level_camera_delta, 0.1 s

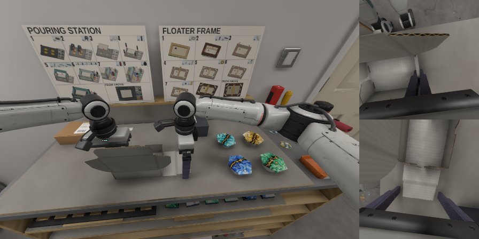R 17 426 308, 0 100 0, -7 0 100, 128. L -238 424 295, 0 100 1, -100 0 -7, 6. Base. Head -12 35. Camera 1290, 0 58 81, 100 0 0

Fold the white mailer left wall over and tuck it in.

R500501500500500500470 L500503499499500500499 B500500500 E500500
